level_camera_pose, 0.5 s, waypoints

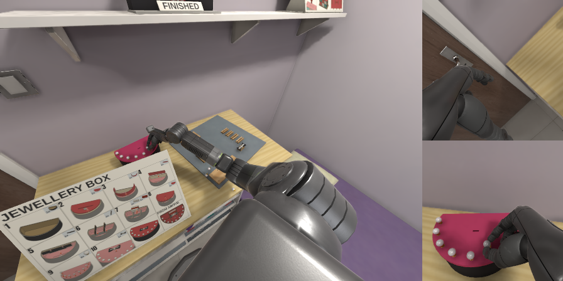R -302 523 486, -59 78 -21, -44 -9 89, 2, tips 15 35 125, 16 60 126, 6 44 72, -9 41 64, -21 39 58. L -735 347 82, 1 100 -1, 35 -1 -94, 96, tips 15 13 123, 23 -104 125, 6 -106 126, -10 -40 66, -21 -39 59. Base. Head -47 43. Camera 628, 1 70 71, 100 -2 0
R425631371441578479456491589002t500500500i500500500m500500500r500500500l500500500 L316587271501600499535499406096t500500500i500500500m500500500r500500500l500500500 B500500500 E500500

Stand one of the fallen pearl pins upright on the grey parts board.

R422631372469593479436496576000t499501499i500498500 Li500498500
